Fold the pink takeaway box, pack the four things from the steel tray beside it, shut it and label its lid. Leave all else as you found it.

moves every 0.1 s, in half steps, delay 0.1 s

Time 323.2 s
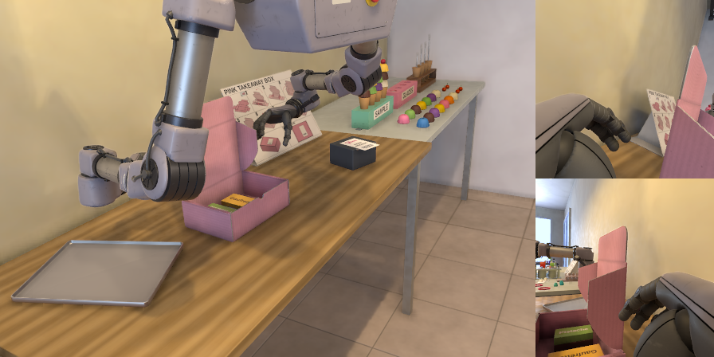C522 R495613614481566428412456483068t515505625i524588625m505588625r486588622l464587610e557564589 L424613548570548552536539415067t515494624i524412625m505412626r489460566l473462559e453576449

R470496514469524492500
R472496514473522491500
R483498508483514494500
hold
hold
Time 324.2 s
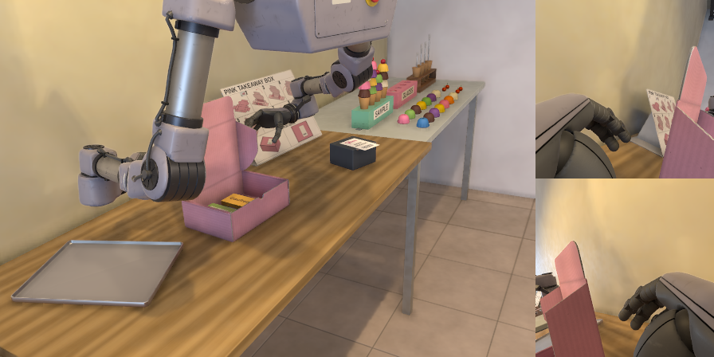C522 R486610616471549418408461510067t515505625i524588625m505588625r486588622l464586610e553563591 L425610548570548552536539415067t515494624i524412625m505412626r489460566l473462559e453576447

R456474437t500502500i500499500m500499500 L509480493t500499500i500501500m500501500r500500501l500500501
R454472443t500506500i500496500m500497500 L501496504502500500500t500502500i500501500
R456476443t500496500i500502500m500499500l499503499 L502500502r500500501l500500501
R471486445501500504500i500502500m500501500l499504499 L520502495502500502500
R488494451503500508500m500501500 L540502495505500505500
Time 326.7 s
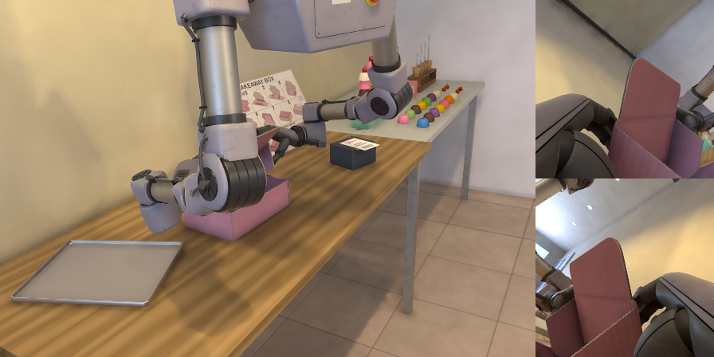C522 R486616581436552443453415476063t515508625i524586625m505586625r486586622l464585610e572575563 L456616540534551579491585448058t516489624i524414625m505418625r489460564l473462558e479575435

Rl500502499 Lm500503500r500500497l500500498
Rt499500500i500499500 Lt500496500m500501500l500500498
Rl500501499 L502502502t500498500i500505500m500499500r500499498l500499498
Lr500499500
L502502502t500499500i500504500l500499500
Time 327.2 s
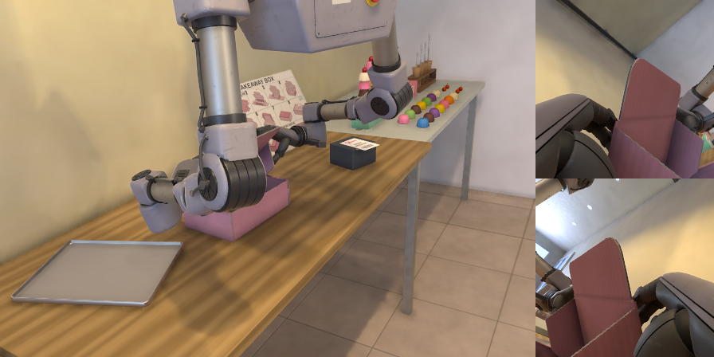C522 R486616581436552443453415476063t515508625i524586625m505586625r486586622l464584611e572575563 L456616540534551579492585448056t515489625i524415625m505421625r489460560l473462555e479575435

Lr500500502l500500502
Rt499500499l499503499 Lt500499500m500499501r500500502
Rl499504499 Lt500499500r500500502
Rt500496499i500504500m500504500r500504500l499507498 L499508494497502506500i500502500r500500501
Rt500491500i501507500m500508500r499507500 L496520482492506515500t500499500i500499500m500501499r500500499l500500499
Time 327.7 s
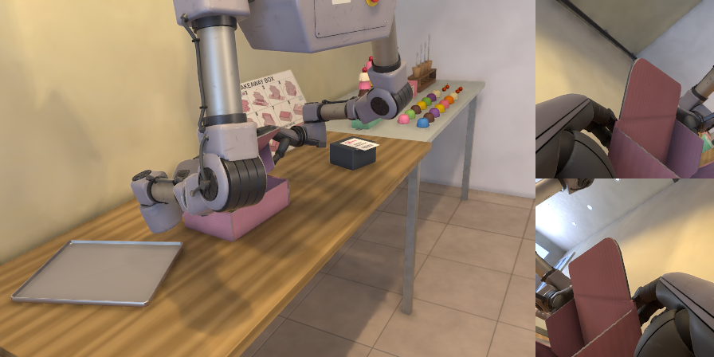C522 R486616581436552443453415476063t515507624i524586625m505586625r486586622l464584611e572575563 L456616540534551579491585448058t515490624i524415625m505419626r489459562l473462556e480575435

Rt500487500i501510500m500511500r499510500l498508498 L494532471487508522500t500501500m500500499
Rt500489500i501510500m500511500r499510500l498507497 L494536467483508522500
R511488507t500491500i501511500m500511500r499509500l498510496 L500538468479506521500t500502500i500503500m500498500
R533468518t501493499m500510500r499508500l498511495 L508538471472504518500t500502500m500498500
R538452509504504498500i501506499r499507500 L513532478476502513500t500505500i500502501m500495500
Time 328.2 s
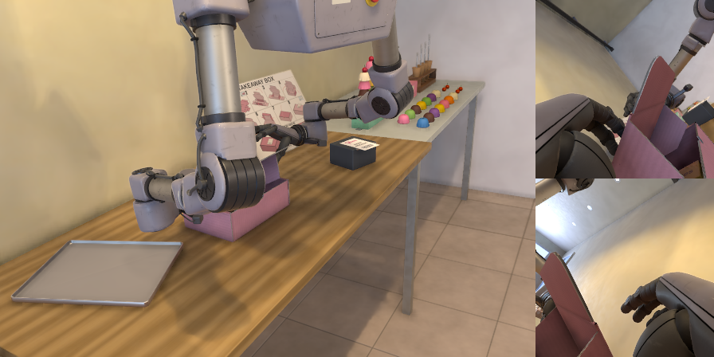C522 R487614582436551443453415476096t515491624i526602625m505602626r484601622l462596606e573574563 L455624533528567568474574438063t515491624i525407625m505418625r489459561l473462555e479574432

R519448473507508495500 L509516491487500506500t500508500i500498501m500489500r500500502l500500502
R492448435511512493500 Lt500510500i501494501m500485500r500501503l500501503
R477450414511514493500 L499500496i501494500m500490500r500501504l500501503
R474450411513514492500 Li500495500m500497500l500500502
R472450409513514492500 Li500497499
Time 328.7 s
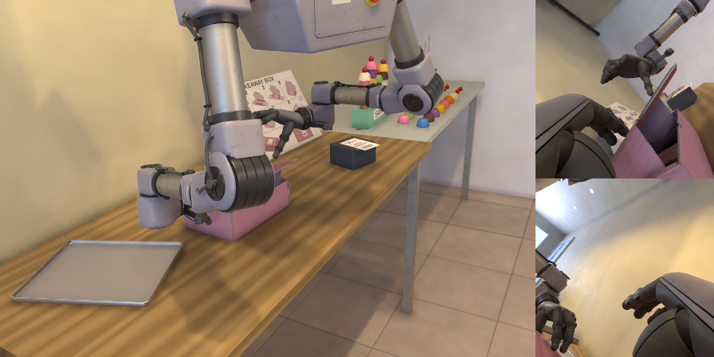C522 R488601571435560454446420474096t515487623i526606624m505606625r484606622l460602603e590571555 L457628530526574562471567432084t515502625i525402626m505403625r489460565l473463558e483574431

R470450409513514492500 Li500499500l500500501
R470450411513516492500 Li500501499
R478460422511514493500 Li500502500
R486480437509510493500
R496504454507506495500 Li500502500
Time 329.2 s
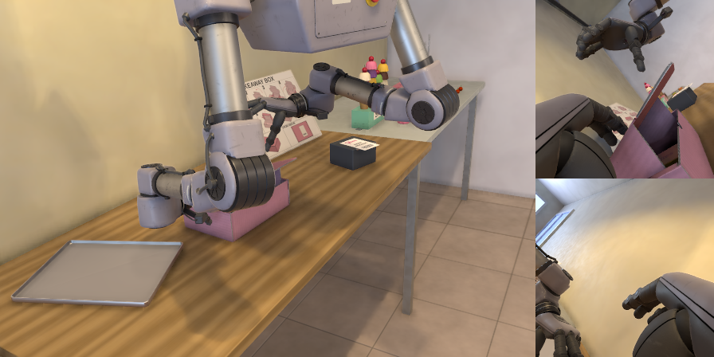C522 R482590549435569469437428473096t515487623i526606624m505606625r484606622l460602603e587572521 L457628530526574562471567432085t515502624i525400625m505404625r489460566l473462559e483574431

R508528467
R515544476 Li500503500
R518550484 Li500503501
R515540490
R509520495
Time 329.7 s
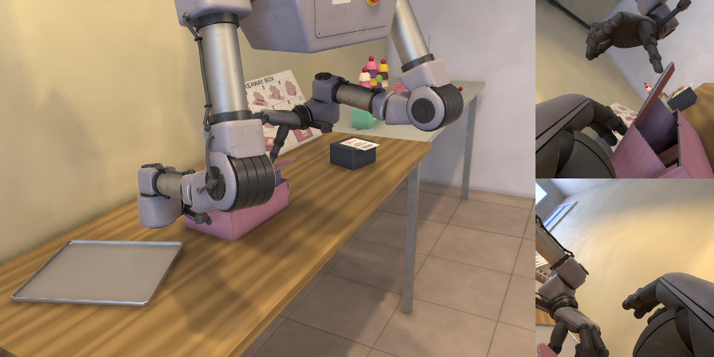C522 R485599542435571472435429472096t515487623i526606624m505606625r484606622l460602603e583568507 L457628530526574562471567432085t515502624i525401625m505404625r489460566l473463559e483574431

hold
hold
R503522494 Lt500499500i500502500m500502500
R507542489500498500500 Lt500495500i500501500m500505500
R509554489 Lm500505500
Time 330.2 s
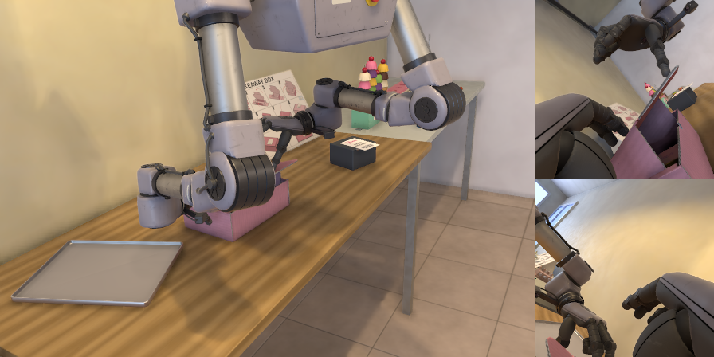C522 R486603541435571472435429472096t515488623i526606624m505606625r484606622l460602603e585568507 L457628530526574562471567432083t515502624i525403625m505405625r489460566l473463559e483574431

R509554491500498500500 Lt500496500i500499500m500505500
R507554493 Lt500496500m500505500
R507554495 L496496499t500496500m500505500
R506554497 L470478488t500496500m500505500
R502554498 L443460479t500496500m500505500
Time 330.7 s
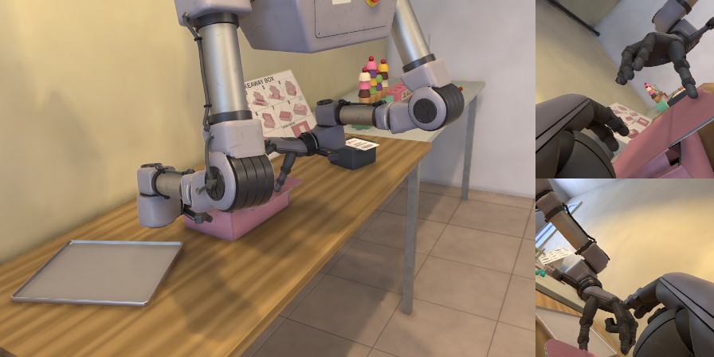C522 R488617539436571471436429471096t515489623i526606624m505606625r484606622l460602603e585569510 L456627530526574562471567432072t515495625i525402625m505413625r489460566l473463559e483574431

R490552501 L427460499495506495500t500496500m500505500
R483550510 L430474533490512487500t500496500m500505500
R473540522 L435486571487516479500t500496500m500505500
R467526524t500499499 L438494585485516478500t500496500m500505500
R474514516 L437496591485518478500m500505500
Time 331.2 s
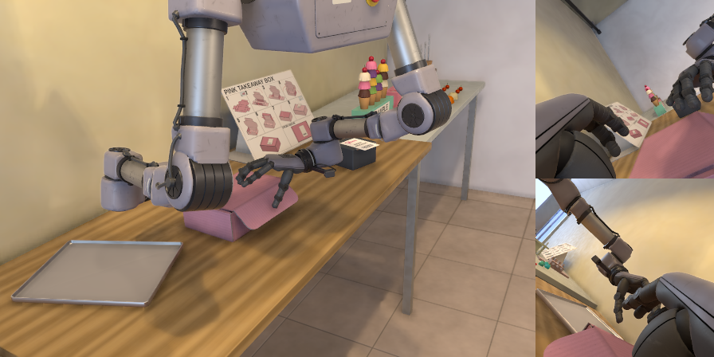C522 R485628542436571471435430471096t518488623i526606624m505606625r484606622l460602603e580572514 L440620537539575554472565429063t515489625i525402625m505421625r489460566l473463559e466575436

R487506506 L439498593483518478500t500497500m500505500
R501498494498500502500t492501500 L449504589483516480500t500497500m500505500
R513492488496498499500t491502500 L469514587486514484500t500497500m500505500
R511496491488498487500t491504500 L506530576493508491500t500497500m500505500
R504502498481500478500t493504500 L535544570t500497500m500505500
